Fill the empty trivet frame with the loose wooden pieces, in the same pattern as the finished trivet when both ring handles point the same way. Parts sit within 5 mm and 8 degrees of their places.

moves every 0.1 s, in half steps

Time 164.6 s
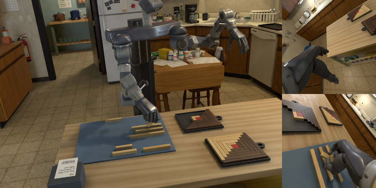C522 R503661538502600504579501439004t518532607i518559608m507544566r490541559l478540553e467656608 L641605650500600500458500591096t515512623i521394624m504394625r487393622l472396602e623604732

R603498541501448499500
R603500538500448497500
R605504539500448497500
R603506541501448499500
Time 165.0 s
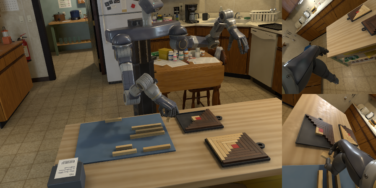C522 R527661547501600506597501475004t518532607i518559608m507544566r490541559l478540553e473652605 L641605650500600500458500591096t515512623i521394624m504394625r487393622l472396602e623604732

R595506537501452499500
R585508533500458497500
R567508528500466497500
R546508520500476497500
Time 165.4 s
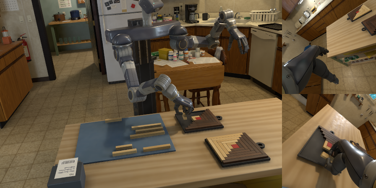C522 R544663554499600506600501506004t518532607i518559608m507544566r490541559l478540553e482647601 L641605650500600500458500591096t515512623i521394624m504394625r487393622l472396602e623604732

R521506511499488499500
hold
R497498500
R497498500
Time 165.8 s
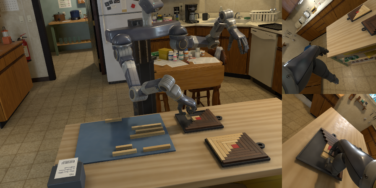C522 R549664555499600506599500514004t518532607i518559608m507544566r490541559l478540553e483646601 L641604650500600500458500591096t515512623i521394624m504394625r487393622l472396602e623604732

R500500500
R513512502501500499500
R523522501503498500500
R515526502
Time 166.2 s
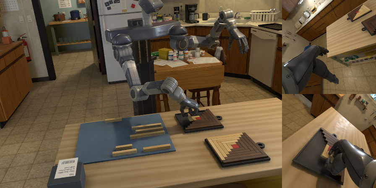C522 R553667555499600507599500514004t518532607i518559608m507544566r490541559l478540553e485645601 L641605650500600500458500591096t515512623i521394624m504394625r487393622l472396602e623604732

R506524500
R501516499
R503508497
R506502497
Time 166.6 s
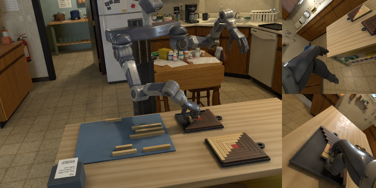C522 R554671555499600507599500514004t518532607i518559608m507544566r490541559l478540553e485645601 L641605650500600500458500591096t515512623i521394624m504394625r487393622l472396602e623604732

R503500497t499501499i500497499
R501498499i500499500
R499498499t500499500i500501500
Rt500498500i500503500
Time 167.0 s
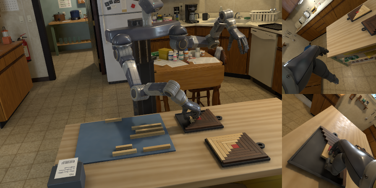C522 R554671555499600507599500514005t518532607i518559608m507544566r490541559l478540553e486645601 L641605650500600500458500591096t515512623i521394624m504394625r487393622l472396602e623604732

Rt500496500i499504500
Rt500497500i499504500
hold
Ri500502500
Ri500502500m500500504r500500502l500499502
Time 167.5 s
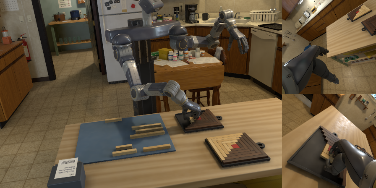C522 R554671554499600507599500514010t518528607i518564608m507544566r490541559l478540553e486645601 L641605650500600500458500591096t515512623i521394624m504394625r487393622l472396602e623604732

Ri500501500m500500506r500499505l500499504
Rm500500506
Rm500500504r500499504l501500504
Rr500500502l501500502
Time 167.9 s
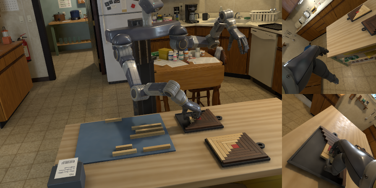C522 R554671554499600507599500514011t518528607i518565608m507543573r490540564l478539558e486645601 L641605650500600500458500591096t515512623i521394624m504394625r487393622l472396602e623604732

R499498501
R499490501m500500501r500500501
R494480500l500500501
R475478488500510500500
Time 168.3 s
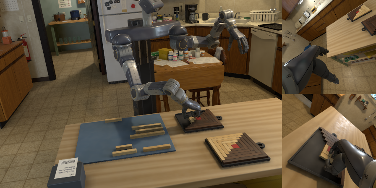C522 R554668554499600507599500513011t518528607i518565608m507543574r490540566l479539559e486644600 L641605650500600500458500591096t515512623i521394624m504394625r487393622l472396602e623604732

R450482473500524500500
R422484458500538500500
R403484446500548500500
R396486441500552500500
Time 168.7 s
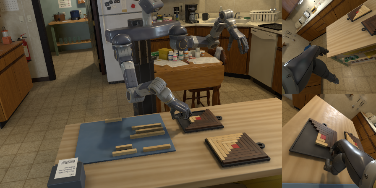C522 R536665543501600507598500482011t518528607i518565608m507543574r490540566l479539560e478648601 L641604650500600500458500591096t515512623i521394624m504394625r487393622l472396602e623604732

R396490441499552501500
R396490441499552501500
R395492440499552501500
R395494440499552501500
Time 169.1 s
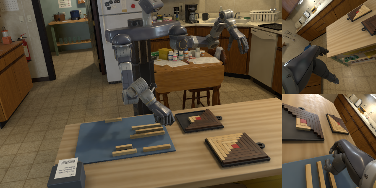C522 R516663531503600506586500449011t518528607i518565608m507543574r490540566l479539560e471650602 L641605650500600500458500591096t515512623i521394624m504394625r487393622l472396602e623604732

R396496441499552501500
R396498441499552501500
R396500441499552501500
R395502440499552501500
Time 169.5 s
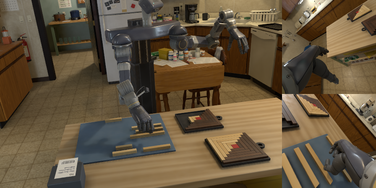C522 R491663515505600503555500416011t518528607i518565608m507543574r490540566l479539560e465650601 L641605650500600500458500591096t515512623i521394624m504394625r487393622l472396602e623604732

R396502441499552501500
R403504446499548501500
R414506452499544501500
R432508462499534501500
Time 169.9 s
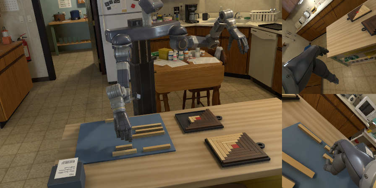C522 R472664504505600502525500403011t518528607i518565608m507543574r490540566l479539560e461646597 L640604650500600500458500591096t515512623i521394624m504394625r487393622l472396602e623604732

R451508474499524501500
R474504486499512501500
R493502496499504501500
hold
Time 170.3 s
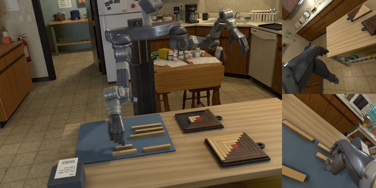C522 R466665500505600501514500401011t518528607i518565608m507543574r490540566l479539560e460645596 L640604650500600500458500591096t515512623i521394624m504394625r487393622l472396602e623604732

hold
R500498503
hold
R500506503
R501520504501498501500
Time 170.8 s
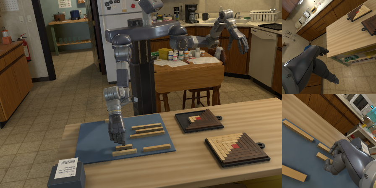C522 R466666500504600501514500401011t518528607i518565608m507543574r490540566l479539560e460645596 L640604650500600500458500591096t515512623i521394624m504394625r487393622l472396602e623604732

R503526506
R503522503
R500512500
R499508501
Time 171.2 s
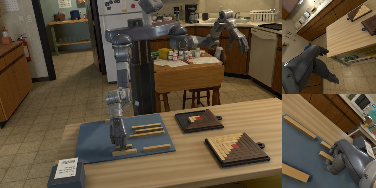C522 R466671501504600501515501401011t518528607i518565608m507543574r490540566l479539560e460647598 L641604650500600500458500591096t515512623i521394624m504394625r487393622l472396602e623604732

hold
hold
Rt500505500i501496500
Ri501495500
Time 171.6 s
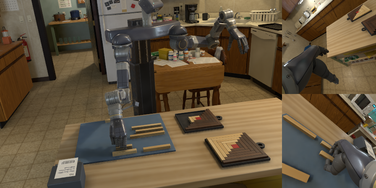C522 R466671501504600501515501401011t518529607i518565608m507543574r490540566l479539560e460647598 L641604650500600500458500591096t515512623i521394624m504394625r487393622l472396602e623604732

Ri501495500
Rt500502500i500495500
Rt500502500i500495500
Rt500499499i500498499
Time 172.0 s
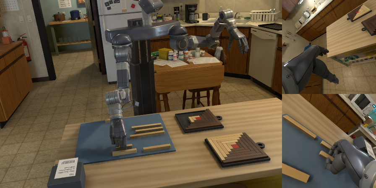C522 R466671501504600501515501401004t518533607i518559609m507543574r490540566l479539560e460647598 L641604650500600500458500591096t515512623i521394624m504394625r487393622l472396602e623604732

Rt500501498i500498498m500500497r500500498l500500498
Rr500500497l501500497
Rt500504498i500496499m500500497
Ri501496499m500500497r500500497l501500497
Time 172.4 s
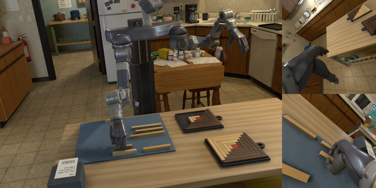C522 R466671501504600501515501401004t518532606i518559608m507543571r490540563l479539557e460647598 L641604650500600500458500591096t515512623i521394624m504394625r487393622l472396602e623604732

Rm500500497r500500497
Rm500500497l500500498
R499492501r500501498l500501498
R499484501e492494494
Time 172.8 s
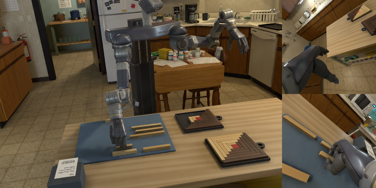C522 R466671501504600501515501401004t518533607i519559608m507543567r490540560l479540555e460647598 L640604650500600500458500591096t515512623i521394624m504394625r487393622l472396602e623604732

R499472501
R501464504i500495498m500501499r499501499
R518470516
R541480533
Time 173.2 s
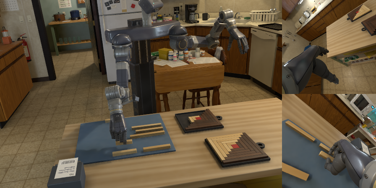C522 R468664502504600501515500401004t518533607i518559609m507544566r490541559l479540554e460646597 L640604650500600500458500591096t515512623i521394624m504394625r487393622l472396602e623604732

R567486552
R585486565501500499500
R594488571
R595492573
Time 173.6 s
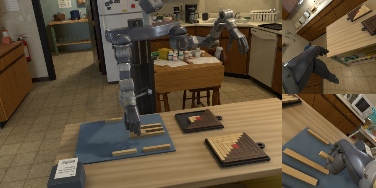C522 R486661516504600501515500401004t518533607i518559609m507544566r490541559l479540554e466653604 L641604650500600500458500591096t515512623i521394624m504394625r487393622l472396602e623604732

R595494573
R595494570501500499500
R595496570
R594496571
